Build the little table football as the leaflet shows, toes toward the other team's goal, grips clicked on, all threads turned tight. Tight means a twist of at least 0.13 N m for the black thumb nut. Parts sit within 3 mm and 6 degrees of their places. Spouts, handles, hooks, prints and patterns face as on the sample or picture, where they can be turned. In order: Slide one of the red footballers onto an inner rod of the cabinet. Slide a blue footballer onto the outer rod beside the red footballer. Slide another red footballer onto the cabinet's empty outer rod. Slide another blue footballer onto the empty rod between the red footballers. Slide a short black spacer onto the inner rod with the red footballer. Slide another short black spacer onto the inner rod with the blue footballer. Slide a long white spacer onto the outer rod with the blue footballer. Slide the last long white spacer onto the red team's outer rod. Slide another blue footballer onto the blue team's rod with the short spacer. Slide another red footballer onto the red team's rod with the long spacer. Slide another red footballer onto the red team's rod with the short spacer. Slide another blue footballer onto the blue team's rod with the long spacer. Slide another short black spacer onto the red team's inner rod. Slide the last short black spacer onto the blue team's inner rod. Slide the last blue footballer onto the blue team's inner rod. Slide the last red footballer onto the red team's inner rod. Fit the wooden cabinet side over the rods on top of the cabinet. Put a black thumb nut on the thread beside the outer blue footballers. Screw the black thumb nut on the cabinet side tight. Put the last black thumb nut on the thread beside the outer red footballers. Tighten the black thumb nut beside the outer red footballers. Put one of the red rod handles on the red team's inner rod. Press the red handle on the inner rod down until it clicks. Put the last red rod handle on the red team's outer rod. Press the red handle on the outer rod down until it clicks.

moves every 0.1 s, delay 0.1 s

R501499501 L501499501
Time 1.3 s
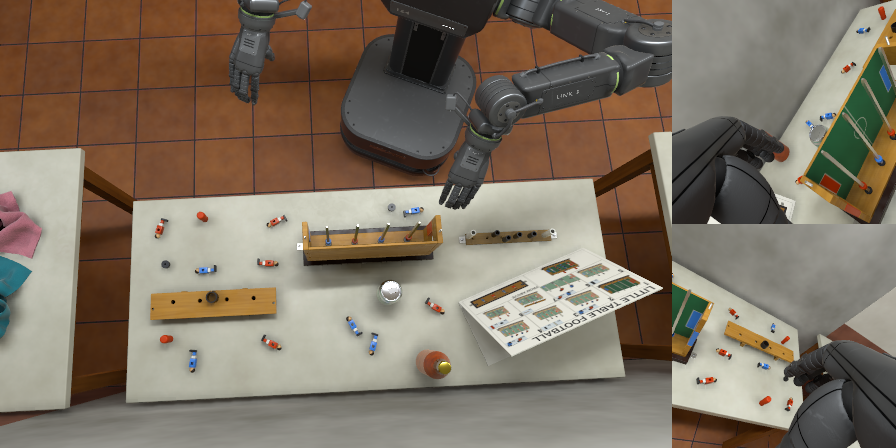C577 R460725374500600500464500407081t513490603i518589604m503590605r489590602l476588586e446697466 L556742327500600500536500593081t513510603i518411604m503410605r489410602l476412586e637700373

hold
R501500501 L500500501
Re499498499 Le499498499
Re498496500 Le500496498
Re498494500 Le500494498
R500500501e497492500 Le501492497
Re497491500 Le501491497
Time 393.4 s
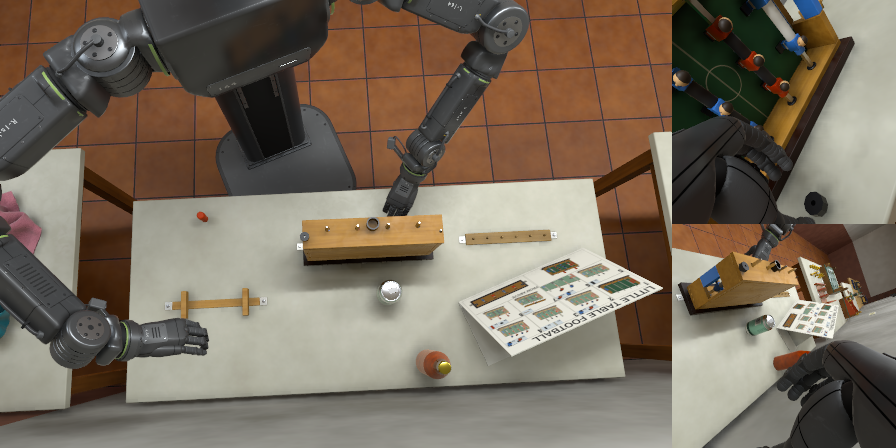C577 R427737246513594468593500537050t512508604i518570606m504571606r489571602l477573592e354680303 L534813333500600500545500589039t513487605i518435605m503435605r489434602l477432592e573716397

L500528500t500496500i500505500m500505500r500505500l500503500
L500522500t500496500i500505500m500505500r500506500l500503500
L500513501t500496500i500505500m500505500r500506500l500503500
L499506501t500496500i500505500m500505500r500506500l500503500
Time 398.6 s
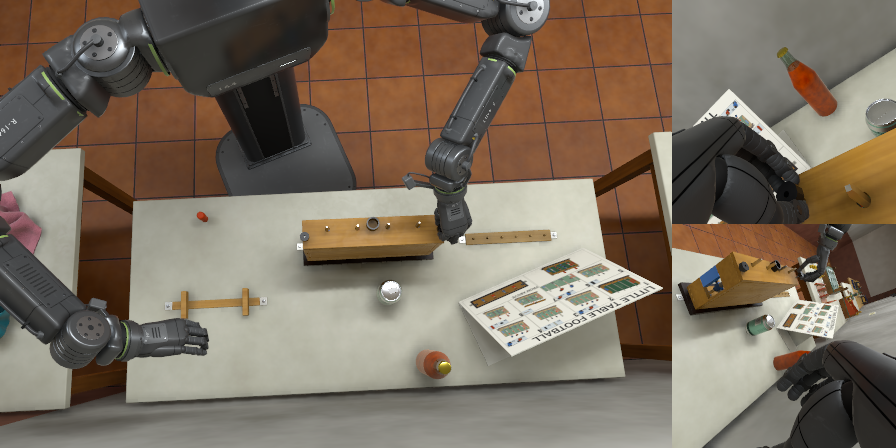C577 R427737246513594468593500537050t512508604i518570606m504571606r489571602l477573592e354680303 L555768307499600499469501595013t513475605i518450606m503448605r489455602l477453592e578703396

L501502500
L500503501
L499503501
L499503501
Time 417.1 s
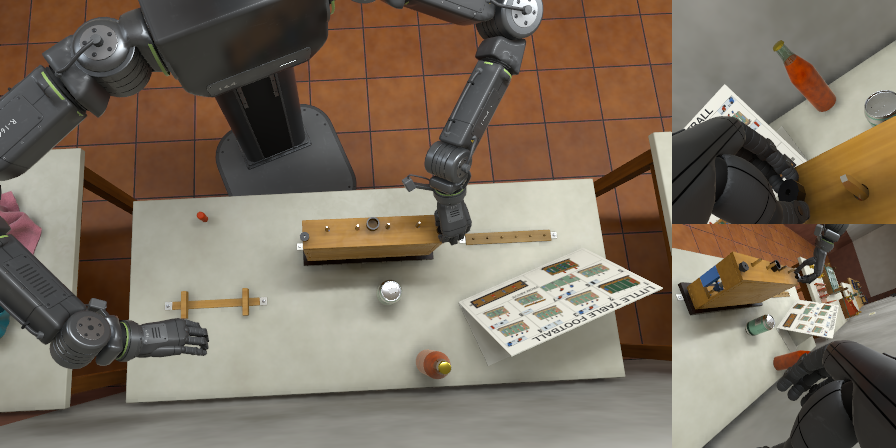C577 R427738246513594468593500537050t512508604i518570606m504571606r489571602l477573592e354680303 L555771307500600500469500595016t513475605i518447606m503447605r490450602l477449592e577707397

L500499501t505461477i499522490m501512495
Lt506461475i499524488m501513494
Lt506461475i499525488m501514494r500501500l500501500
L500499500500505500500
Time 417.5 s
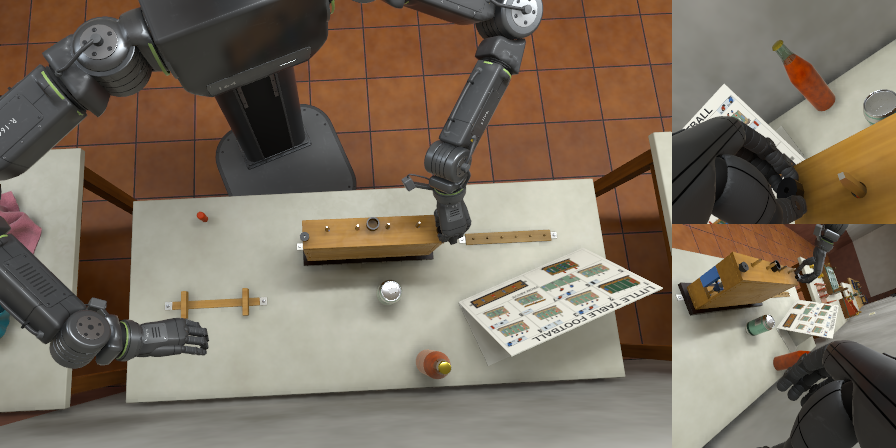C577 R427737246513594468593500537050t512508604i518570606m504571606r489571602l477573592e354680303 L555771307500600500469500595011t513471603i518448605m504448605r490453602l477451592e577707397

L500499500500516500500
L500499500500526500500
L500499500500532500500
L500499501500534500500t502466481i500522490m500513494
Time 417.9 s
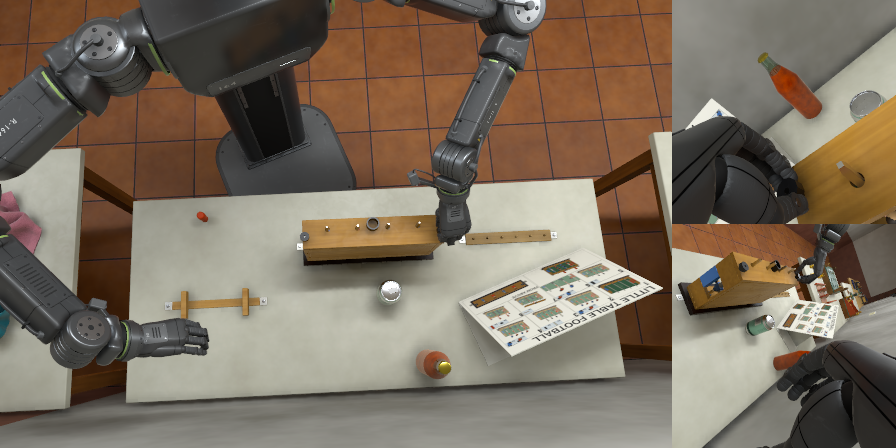C577 R427737246513594468593500537050t512508604i518570606m504571606r489571602l477573592e354680303 L555771307500600500492500600011t516471603i517448605m504448605r490454602l477452592e578704398

L500499501500534500500t502463478i500524489m500515494e506483494
L500499501500534500500t501462476i501525488m500514493
L500499501500534500500
L500499500500534500500
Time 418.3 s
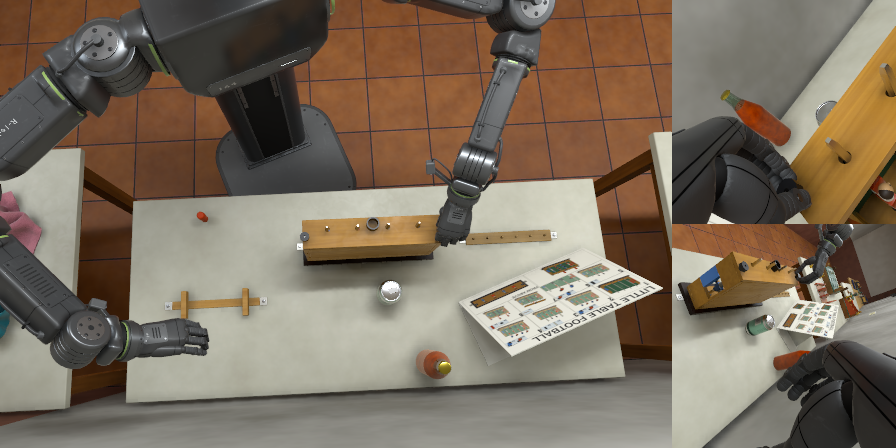C577 R427737246512594468593500537050t512508604i518570606m504571606r489571602l477573592e354680303 L555771307501600500530500595008t520469603i516448605m504449605r490454602l477452592e580699396

L499498500500534500500t496464477i500526487
L499498501499529501500
L498498501t493466478
hold
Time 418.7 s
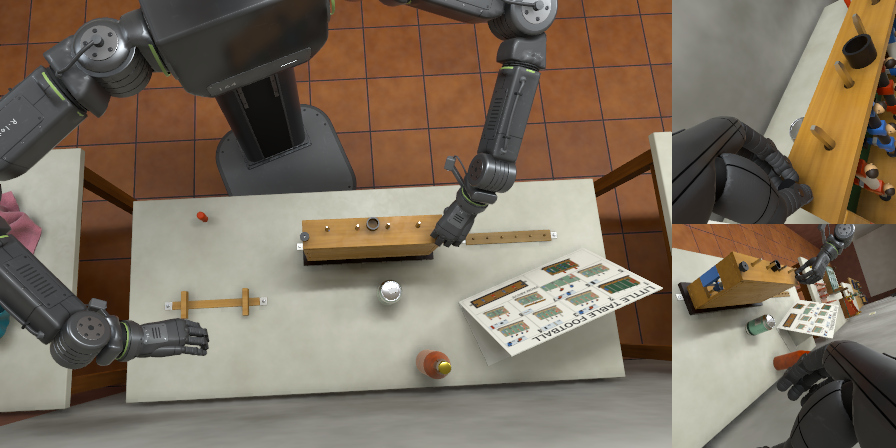C577 R427737246513594468593500537050t512508604i518570606m504571606r489571602l477573592e354680303 L555771307500600500560500580004t522467602i519450605m503450604r490454602l477452592e580699393

L500498500500503500500t491467479i498522489m501513494
L500498500
hold
Lt490468479m502514493
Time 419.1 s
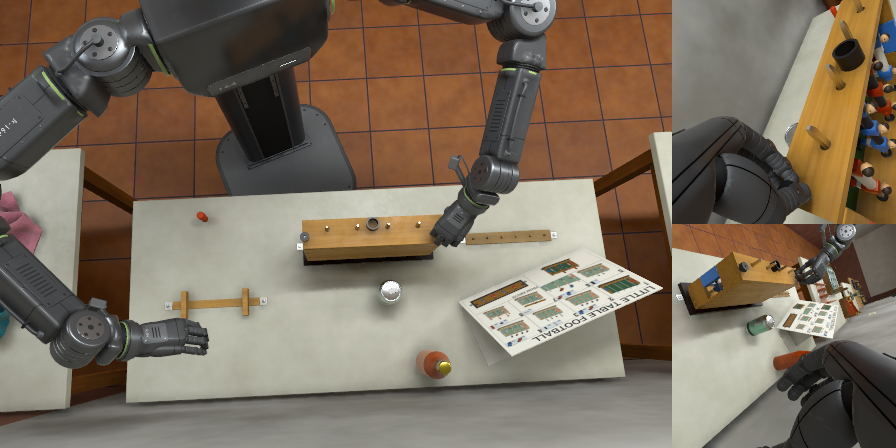C577 R427737246513594468593500537050t512508604i518570606m504571606r489571602l477573592e354680303 L555771307500600500562500579004t521467602i517450605m502450605r490454602l477452592e580699393

L501498500500502500500
L501498500500511500500
L503498499500521499500
L504498498500530499500
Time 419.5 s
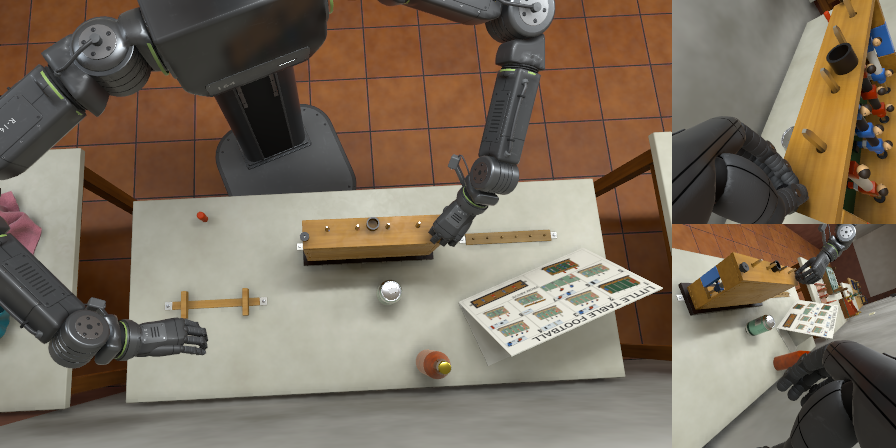C577 R426737246513594468593500537050t512508604i518570606m504571606r489571602l477573592e354680303 L554771308500600500567500575002t519465602i517453604m505449605r490454602l477452592e579699392

L505498498499532500500t501467477i500520490r500501500l500501500
L504498497499524500500m499516493r500503500l500503500
hold
L504499500t498475481i500523488r500503500l500503500
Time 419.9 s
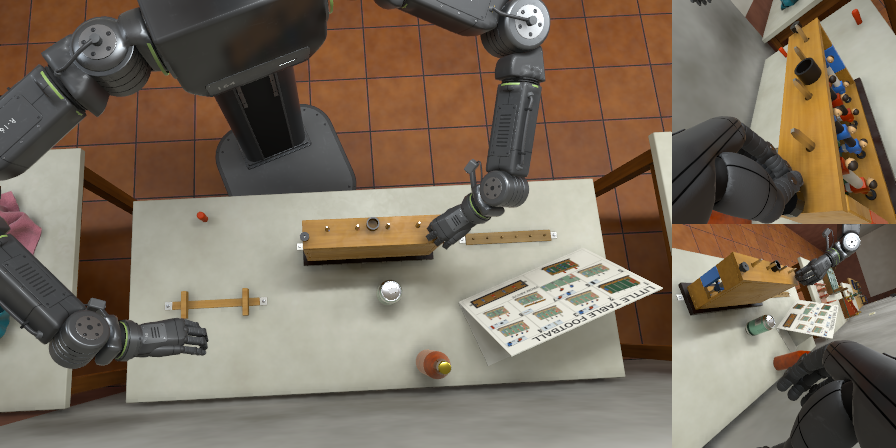C577 R427738245513594468593500537050t512508604i518570606m504571606r489571602l477573592e354680303 L554771307500600499587501549000t523452597i516454604m504454604r490456602l476454592e578702386

Lt497479484i500523488m500511495r500503500l500503500
Lt496482486i500523488m500510495
Li500524488m500511495
Lt495482485r500501500l501501500
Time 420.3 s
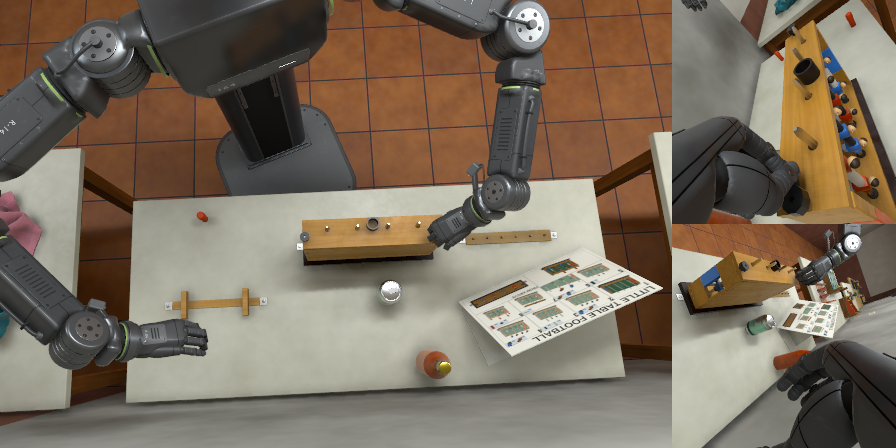C577 R426738245513594468593500537050t512508604i518570606m504571606r489571602l477573592e353680303 L554770306500600499588501548000t524449596i516454605m503456604r490459602l476457592e578702386

Lm501511494r500501500l501501500
L501500502500500500500t495481485i499525487m501512494r500502500l500502500
Lt495481484
Lt496481484i499524486
Lt496481484
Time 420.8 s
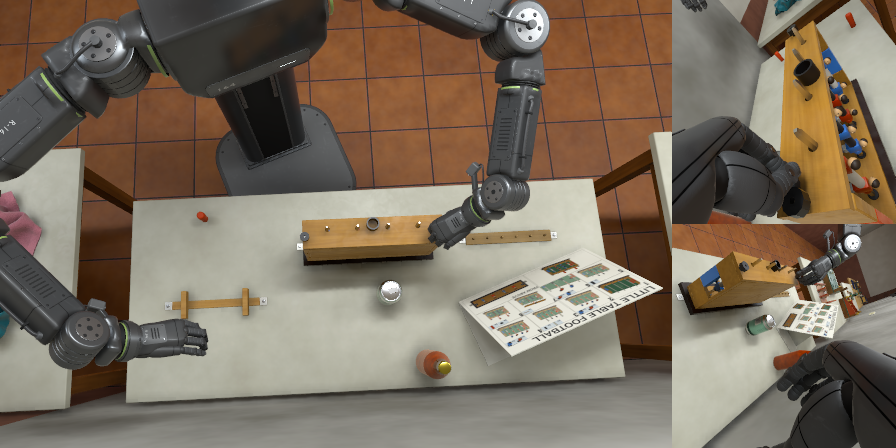C577 R427738245513594468593500537050t512508604i518570606m504571606r489571602l477573592e354680303 L554770306500600499588501548000t524450596i517455605m504458604r490461602l476459592e578702385

hold
Lt499483486i498521486
L503494503t498489491i498516489m500506495r500497500l500497500
L503487503t493508504i499500497m500495500r500492500l498489501
L503485503t492530510i499485500m500487501r499484501l499479501
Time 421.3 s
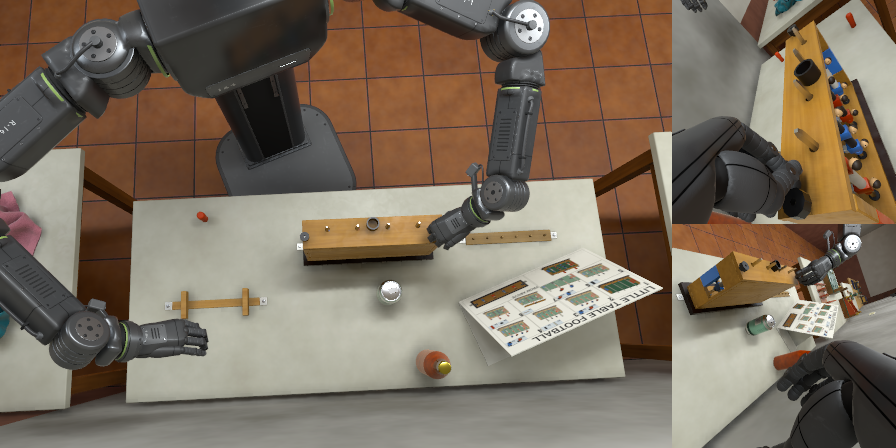C577 R427738245513594468593500537050t512508604i518570606m504571606r489571602l477573592e353680303 L554770306500600499588501548000t527450596i519456603m503458604r490459602l476458592e578702386

L502489504t490535510i498480501m500483502r500482500l500484500
Li499481503m500486502
Lt493514501i499492501l502496499
L499499500t495503500i500499501
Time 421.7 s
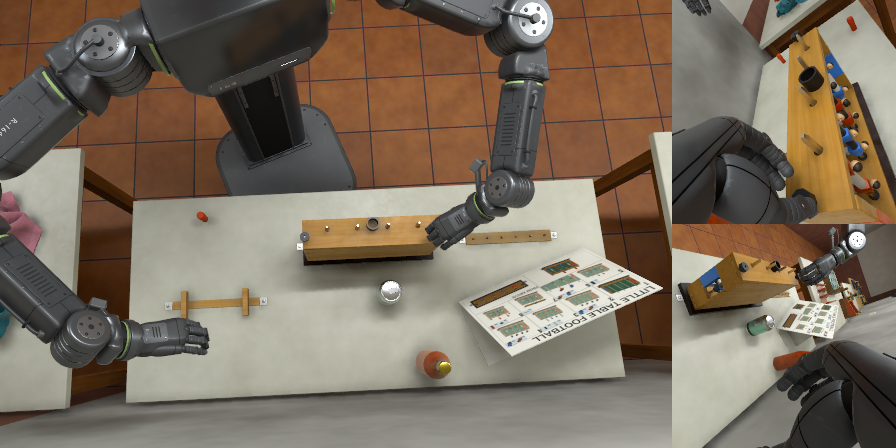C577 R427737246513594468593500537050t512508604i518570606m504571606r489571602l477573592e354680303 L555767307500600499588501548027t519481606i517439604m503443605r489442602l476440593e578701387

Lr500499500
L500499501500494500500t498499500r500499500
L500500501500477500500i500501500
L501500502500459500500t499499499
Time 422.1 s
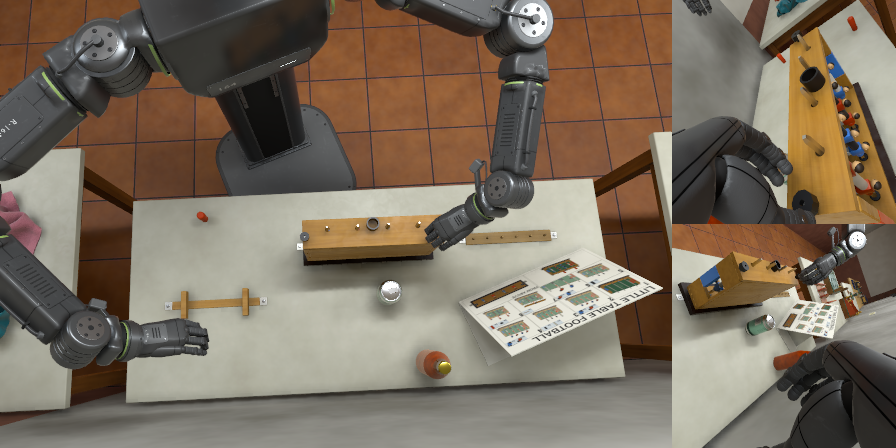C577 R427738246513594468593500537050t512508604i518570606m504571606r489571602l477573592e354680303 L555766307500600499586500551032t513483606i517438605m504440606r490440602l477438592e579700388

L500500502500447500500i501501500
L499499502499443501500
L497498501499442501500
L497498500499442502500t500499500i500501501
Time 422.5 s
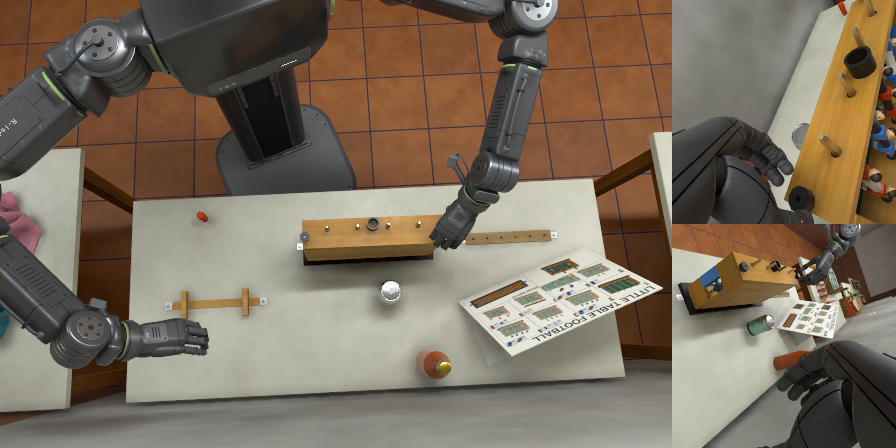C577 R427737246513594468593500537050t512508604i518570606m504571606r489571602l477573592e354680303 L555767307501600501551499586031t513483605i517439605m504440606r490439602l477438592e580698394

L498498499499440501500
L501498498498443500500
L502500499498459499500
L504503500
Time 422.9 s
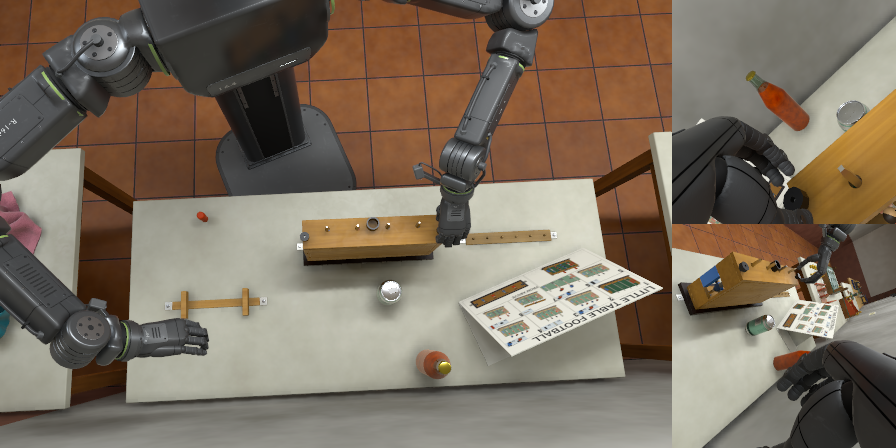C577 R427737246513594468593500537050t512508604i518570606m504571606r489571602l477573592e354680303 L554767307499600501489499599029t513482605i517439606m504440606r490439602l477438592e579701397

L503509501
L502513502
L501511502
hold
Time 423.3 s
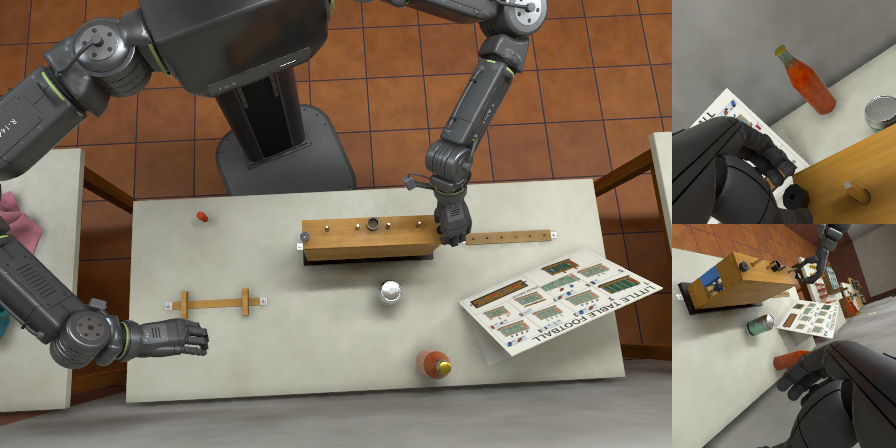C577 R427737246513594468593500537050t512508604i518570606m504571606r489571602l477573592e354680303 L555770307500600500470500595029t513482605i517439606m504440606r490439602l477438592e578705396

hold
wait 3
L500499500
hold
L499499500
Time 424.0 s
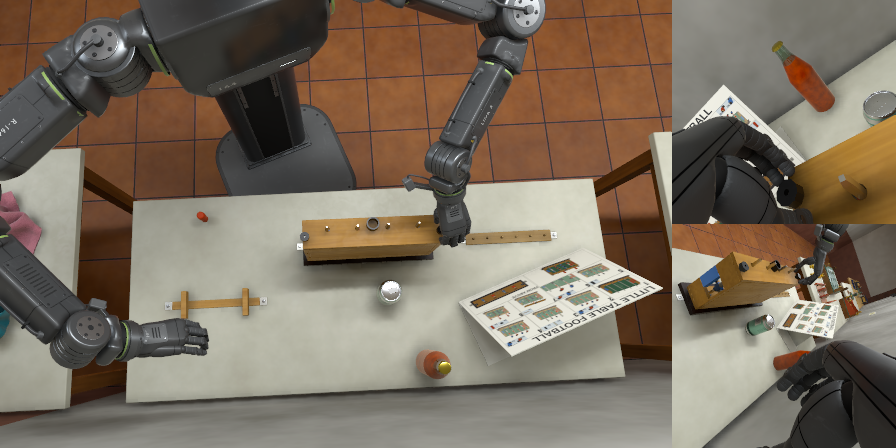C577 R427737246513594468593500537050t512508604i518570606m504571606r489571602l477573592e354680303 L555771307500600500470500595029t513482605i517439606m504440606r490439602l477438592e578705396

L499499500
hold
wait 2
L501500502500499500500t500496500i500504500m500504500r500503500l500502500
L502500503t500494500i500506500m500506500r500509500l500508500
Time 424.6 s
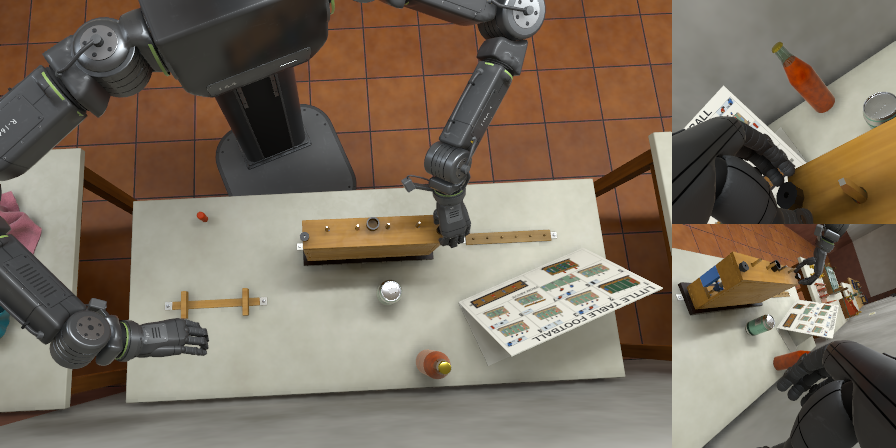C577 R427737246513594468593500537050t512508604i518570606m504571606r489571602l477573592e354680303 L555771307500600500470500595029t513482605i517440606m504440606r490439602l477438592e578705396

Li500506500r500508500l500510500
Lt500495500i500506500m500506500l500505499
Lt500496500i500506500m500505500r500504500l500503499
Lt500499499i500502499m500501499l500502500
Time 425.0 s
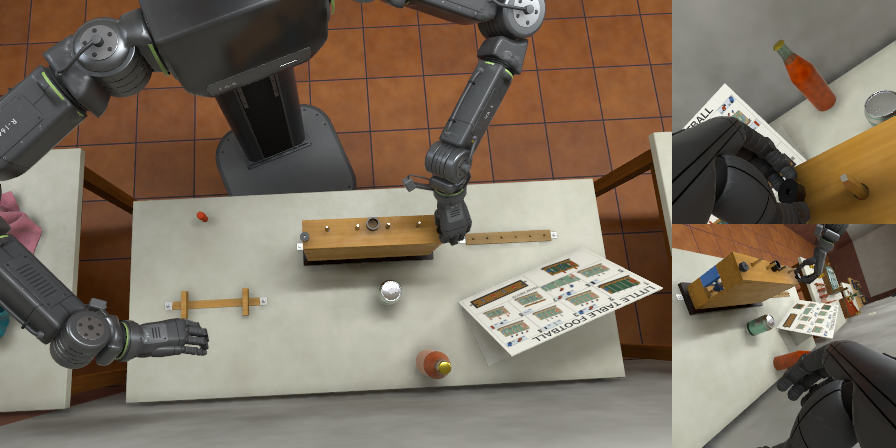C577 R427737246513594468593500537050t512508604i518570606m504571606r489571602l477573592e354680303 L555771307500600500469500595016t513476605i518446606m504447606r490448602l477447592e578705396

Lt501483494i500510496m500504497r500505500l500504500
Lt503468485i499518493m500508496
Lt505461478i499523490m500511495r500502500
Lt506460475i499524488m501512495
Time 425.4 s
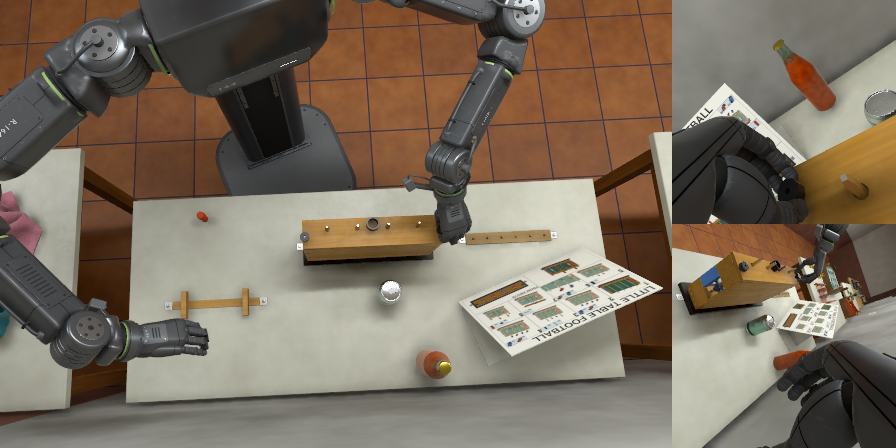C577 R427737246513594468593500537050t512508604i518570606m504571606r489571602l477573592e354680303 L555771307500600500469500595012t512472604i518447605m503448605r490453602l477450592e578705396

Lt507460474i499526487m501514494r500501500l500502500
L501499500500501500500
L501499500500511500500
L501499500500522500500r500501500
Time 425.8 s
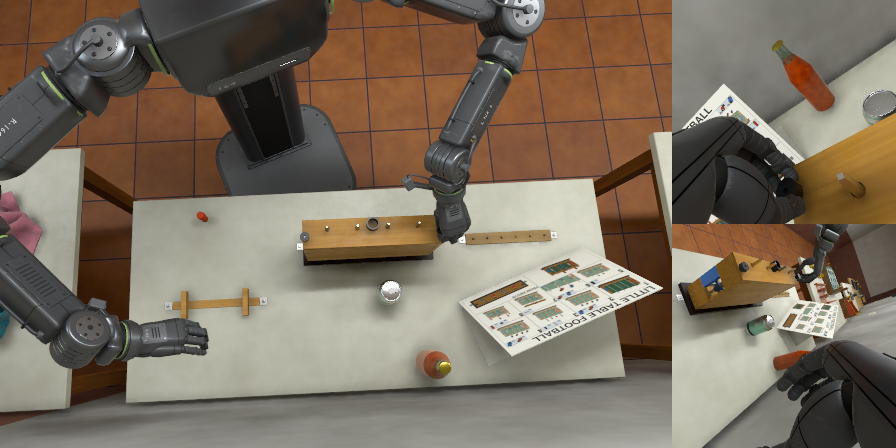C577 R427737246513594468593500537050t512508604i518570606m504571606r489571602l477573592e354680303 L555771307500600500470500595010t512471603i518448605m502448605r490453602l477452592e578705396

L501499500500530500500
L501499500500534500500
L501499500500535500500
L500499500500536501500
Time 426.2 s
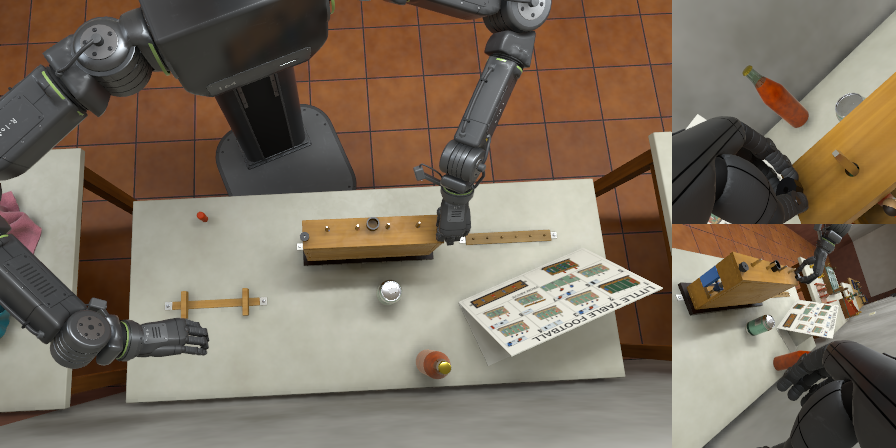C577 R427737246512594468593500537050t512508604i518570606m504571606r489571602l477573592e354680303 L555771307500600501507499600009t517470603i518448605m501450605r490454602l477452592e579701397

L500499500500535501500t501463476i499527487
L499499500499533500500
L498498500499524500500t497464477i499529486
hold
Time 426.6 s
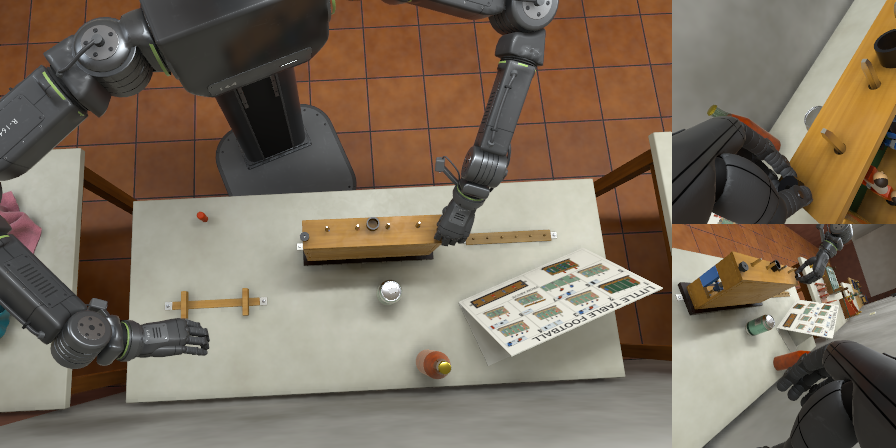C577 R427737246512594468593500537050t512508604i518570606m504571606r489571602l477573592e354680303 L556771307500600500543500590006t522468603i517446606m502453604r490454602l477452592e580698395

Lt494465477i500530485
hold
hold
Lt492465477
L497499500500504500500
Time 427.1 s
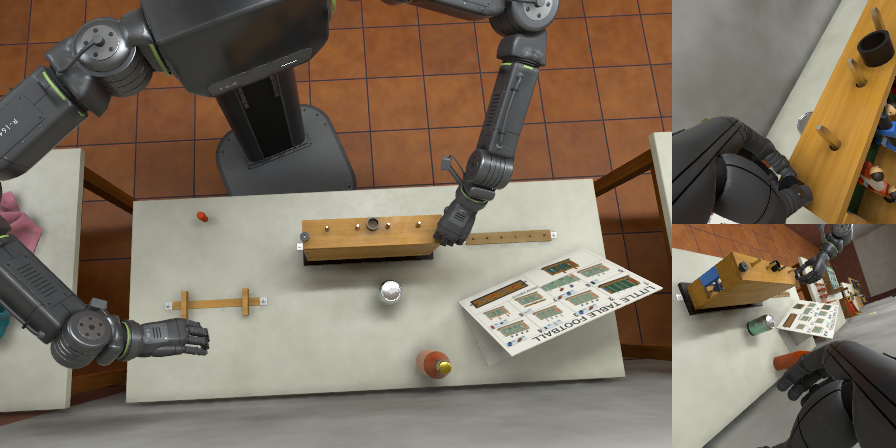C577 R427737246512594468593500537050t512508604i518570606m504571606r489571602l477573592e354680303 L556771307500600500546500589006t521468603i517446606m502453604r490454602l477452592e580698395

L497498500500510500500
L497498500500515500500t491465477
L497498500501518500500
L497498500500516500500
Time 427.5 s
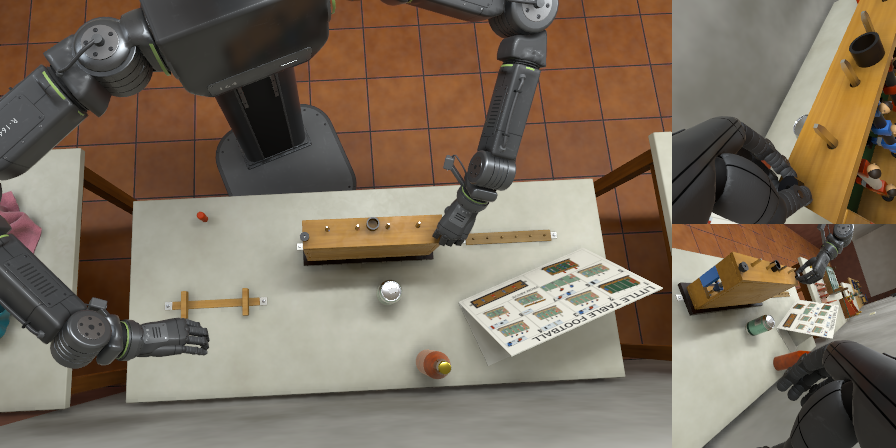C577 R427737246512594468593500537050t512508604i518570606m504571606r489571602l477573592e354680303 L556771307500600500553500585007t521469603i517446606m501452604r490454602l477452592e580698394

L497498500500511500500
Li499530485m503511494
hold
hold
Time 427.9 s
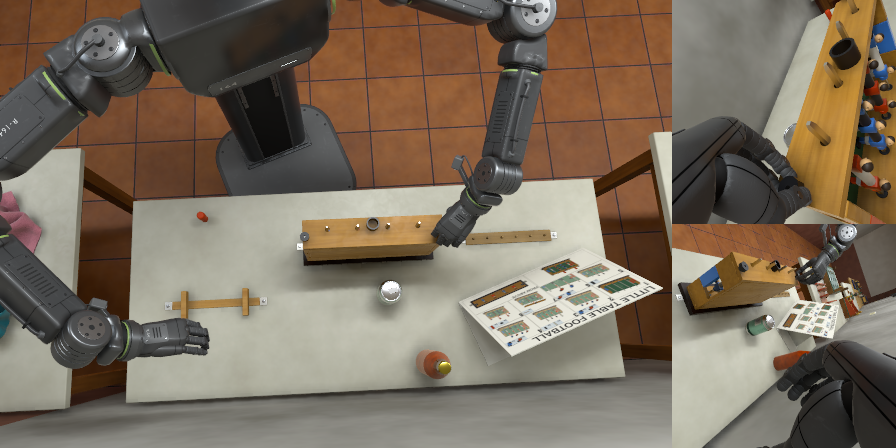C577 R427737246512594468593500537050t512508604i518570606m504571606r489571602l477573592e354680303 L556771307500600499565501576007t520469603i517446606m502452604r490454602l477452592e579699392

hold
L497499501501508500500t492463476i497528486m501510495
L497499501501515500500
L497499501501515500500
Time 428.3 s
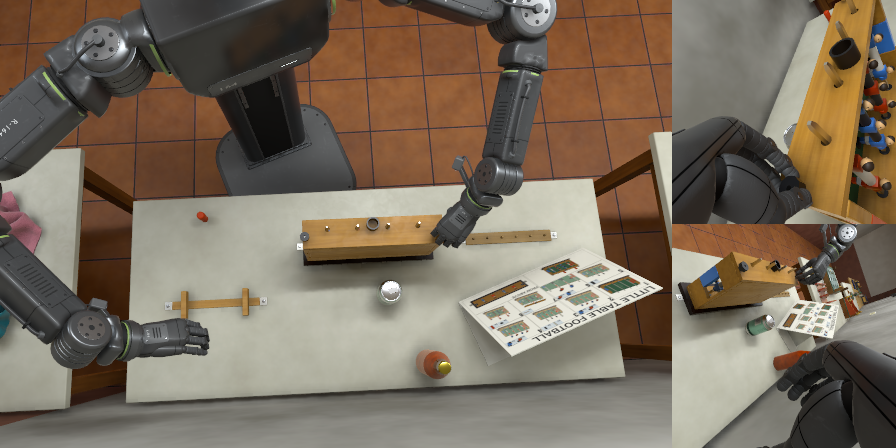C577 R427737246512594468593500537050t512508604i518570606m504571606r489571602l477573592e353680303 L556771307500600500567500574008t520470603i519447606m503452605r490454602l477452592e579700391

Lm502511494
hold
hold
hold
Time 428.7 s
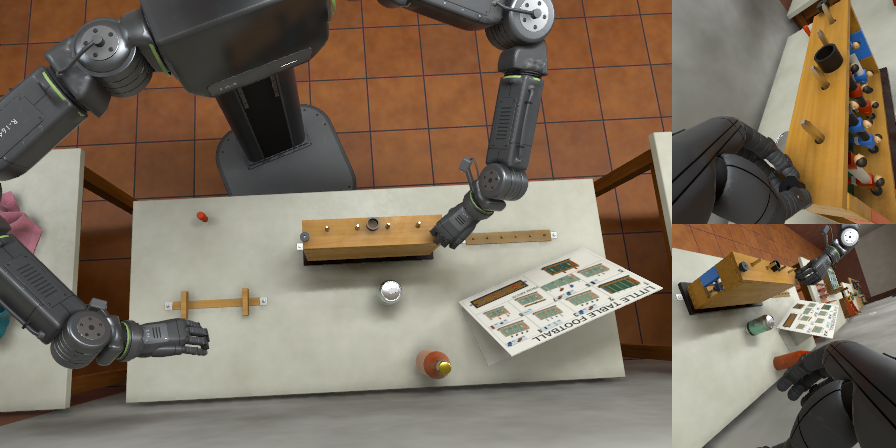C577 R427737246512594468593500537050t512508604i518570606m504571606r489571602l477573592e354680303 L556771307500600500575500567008t519470603i519447606m503452605r490454602l477452592e579701390

L499499501500500500500
hold
hold
hold
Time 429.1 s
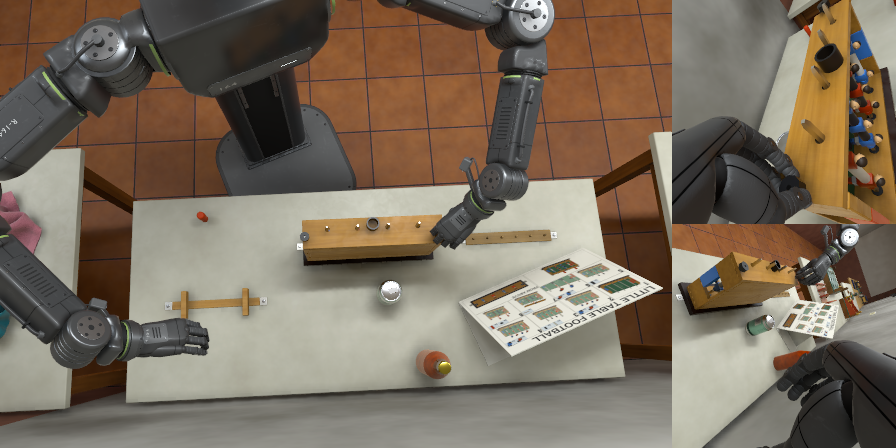C577 R427737246512594468593500537050t512508604i518570606m504571606r489571602l477573592e353680303 L556771307500600500574501567008t519470603i519447606m503451605r490454602l477452592e579701390

L499499501500500500500
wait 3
Lt494464477i497527486m501510494
Lt495481492i498514495m501505498
Lt500501500i501500500m500501500
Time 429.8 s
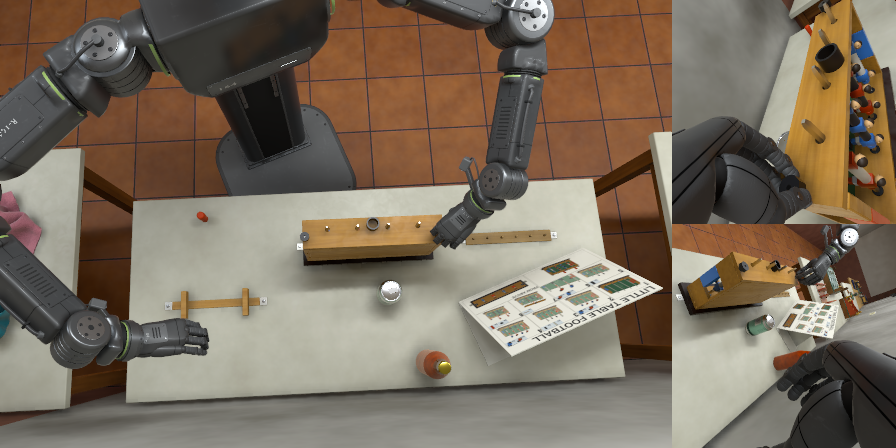C577 R427737246512594468593500537050t512508604i518570606m504571606r489571602l477573592e354680303 L556771307500600499574501567008t520470603i519447606m503451605r490454602l477452592e579701390

Li500499500m500499500r500499500l500499500
Lt499501500i500499500m500498500r500498500l500498500
Lt498501500i500498500m500497500r500497500l500497500
Lt498502500i500497500m500497500r500496500l500496500
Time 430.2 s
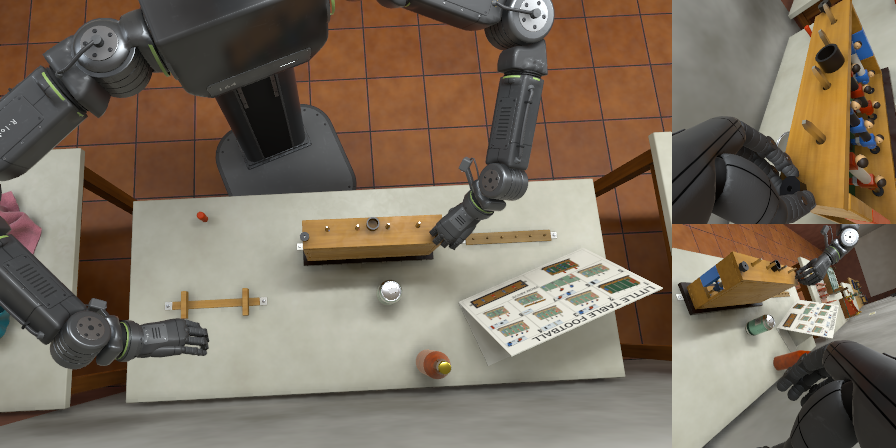C577 R427738246513594468593500537050t512508604i518570606m504571606r489571602l477573592e354680303 L556771307500600500574501567013t521473604i519445606m503448605r490453602l477451592e579701390

Lt495509500i500493499m500492499r500491500l500490500
Lt494510500i499496499m501492499r500491500l500491500
Lt495506501m500495500r500491500l500491500
Lt497502501i499500500
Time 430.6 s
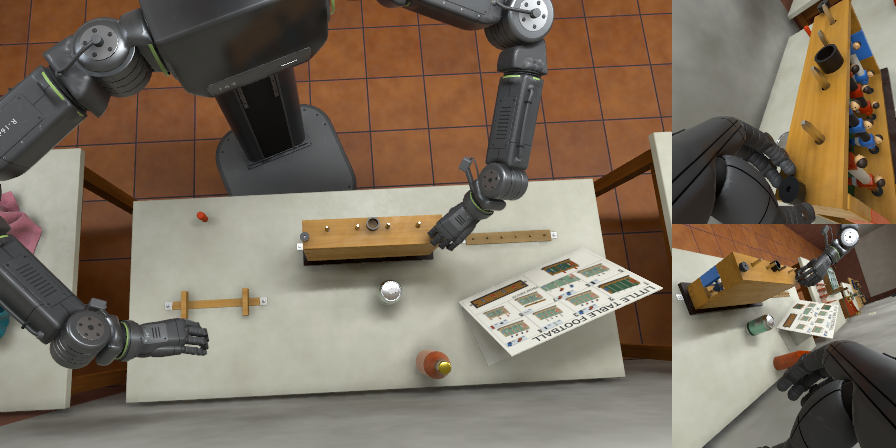C577 R427737246513594468593500537050t512508604i518570606m504571606r489571602l477573592e354680303 L556771307500600500574501567028t516481604i519440605m503441605r489444602l477442592e579701390

hold
Lt499499500
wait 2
R500501502t500501500m500499500l500499500 L500499501t499501500m500499500r500499500
R501509508502500502500l500500499 L498493501500501500500t499506500i500494500m500494500r500494500l500494500
R502519516504499503500 L497484501t500511500i500490500m500489500r500489500l501491500
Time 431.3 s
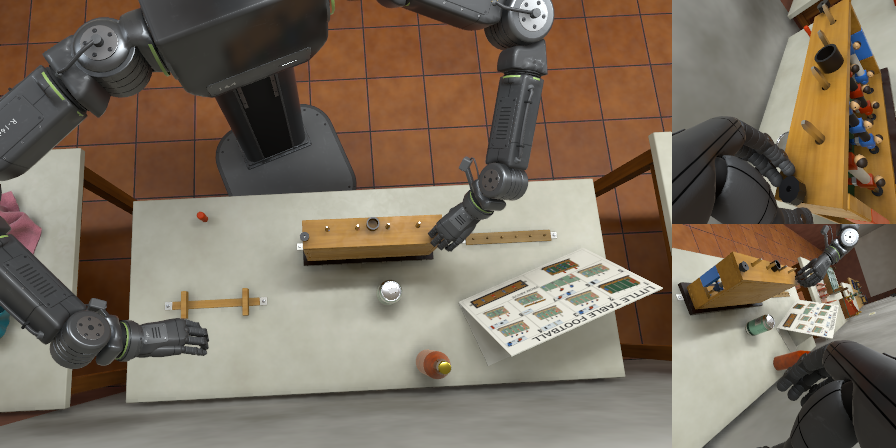C577 R427738246512594468593500537050t512508604i518570606m504571606r489571602l477572592e354680303 L556771307500600500574501567029t513482605i518440605m503440605r489439602l477438592e579701390

R503533528506498505500l500500499 L497474500
R503544538506497505500 L500466500500502499500t500506500
R502550546506497505500l500500501 L508463501496506497500l500497500
R501552549506497504500 L517463503492512495500
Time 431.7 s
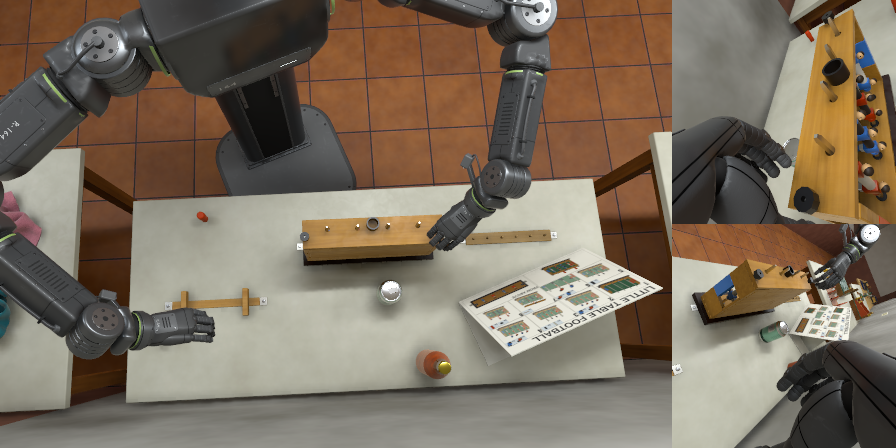C577 R428749255508596474592503539049t512509604i518570606m504570606r489571602l477572591e353683304 L556762307500600500576500566049t513492605i518430605m503429605r489429602l477429592e580697392

R499551551506497504500 L526463504488515493500
R497550552506497503500l500499500 L532461505486516491500
R495549553506497503500e500511502 L534457506485516491500
R493547554506497503500e501510501 L532456507486515491500
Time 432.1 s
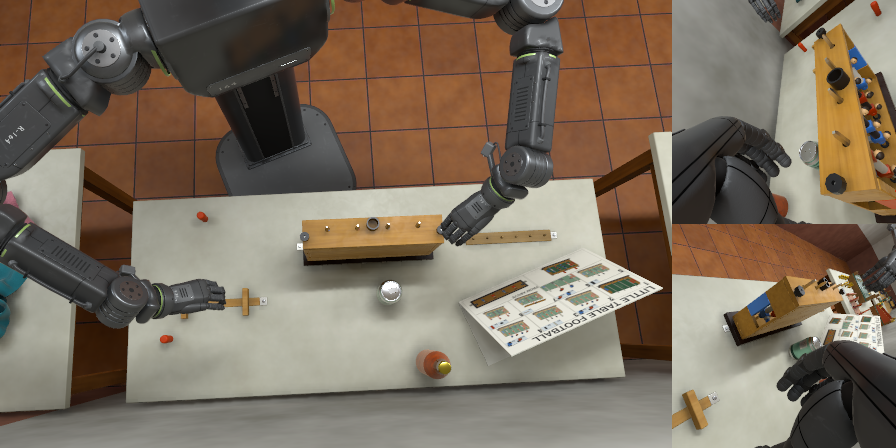C577 R427766271504598481590504543049t512509604i518570606m504570606r489571602l477572592e353687305 L564750307507599486585501552050t513492605i518430605m503429605r489429602l477427592e582692397

R491545556506497503500 L525464506488513492500
R489543557506497503500 L517474505490509494500
R486541558506496503500 L509486503494506496500
R484539559506496503500
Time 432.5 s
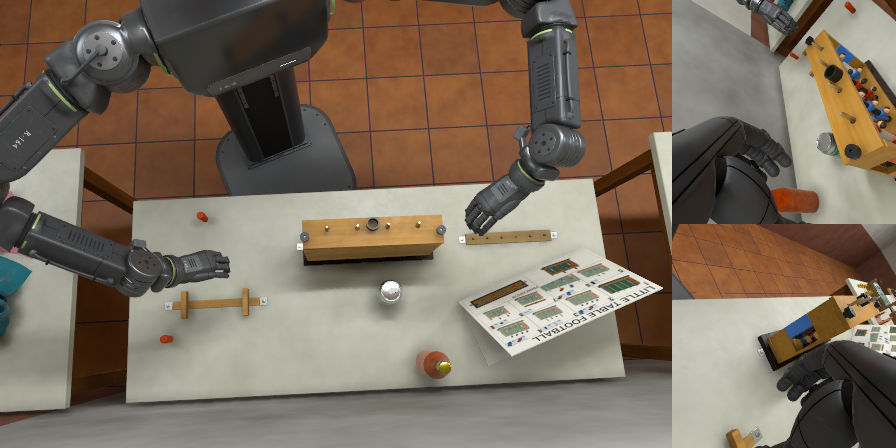C577 R425780287502599487589504545049t512509604i518570606m504570606r489571602l477572592e353689306 L572739309512595472591500541050t513492605i518430605m503429605r489429602l477427592e582689401

R481535559505496502500 L501498501499501499500
R478532560505496502500
R473528560506496501500e496508508
R471525558506495501500 L499499501
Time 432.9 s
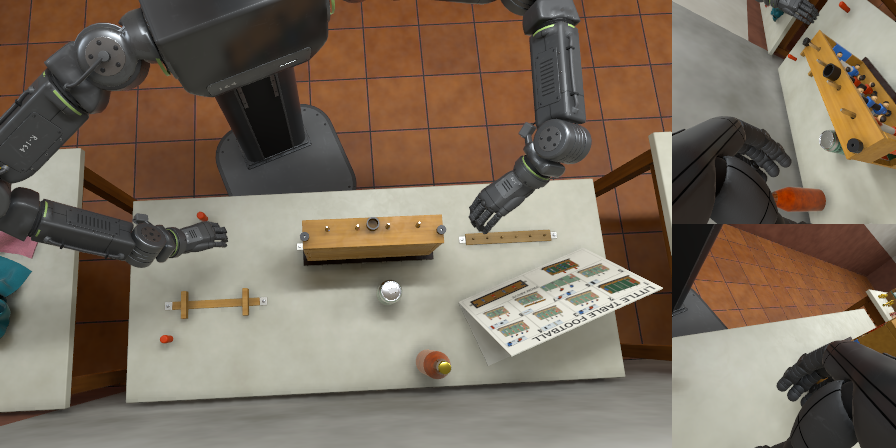C577 R418794309499600493586504550049t512509604i518570606m504570606r489571602l477572592e351694309 L573738309513594469592500538050t513492605i518430605m503429605r489429602l477427592e582688402

R473522548505496500500
R479518535504496499500
R487512520
hold
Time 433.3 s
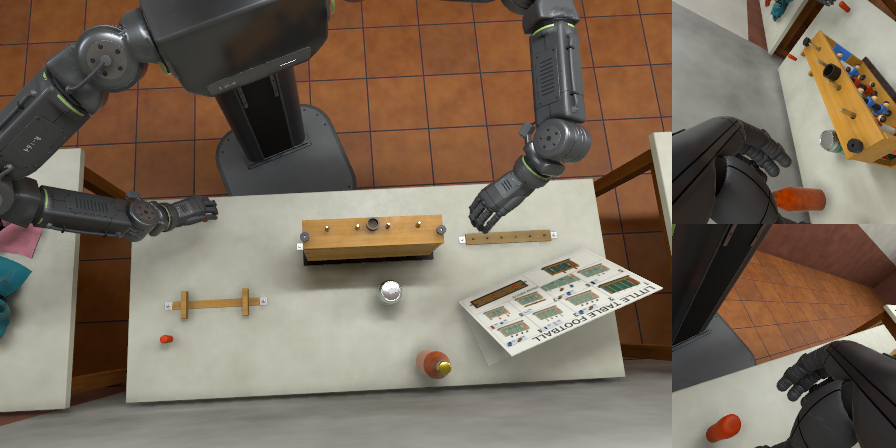C577 R410801324500600499584501554049t512509604i518570606m504570606r489571602l477572592e350696311 L573737309513594469592500538050t513492605i518430605m503429605r489429602l477427592e582688402

hold
hold
hold
R499509500t500505500i500495500m500495500r500495500l500496500
R499519499501501501500
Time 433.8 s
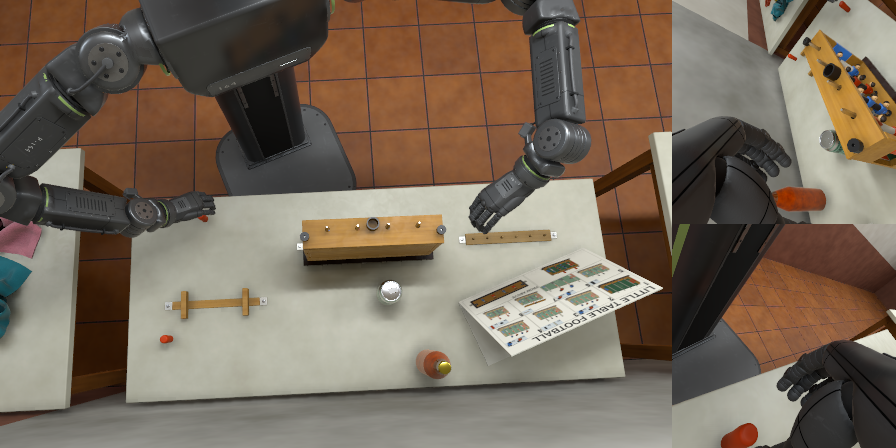C577 R409802326500600500584500555049t512509604i518570606m504570606r489571602l477572592e350697311 L573738309513594469592500538050t513492605i518430605m503429605r489429602l477427592e582688402

R499528499t500505500m500494500r500495500l500496500
R500531499t500504500i500495500m500494500r500495500l500496500
R499528500t500504500i500495500m500494500r500495500l500496500
R499522501t500504500i500494500m500494500r500495500l500496500
